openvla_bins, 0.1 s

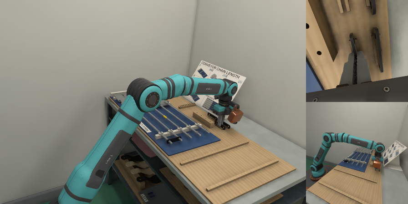R 389 125 1443, -7 91 41, 86 -15 49, 3. Camera 705, 7 -91 -40

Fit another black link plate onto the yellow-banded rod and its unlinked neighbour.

124 118 119 129 120 124 1
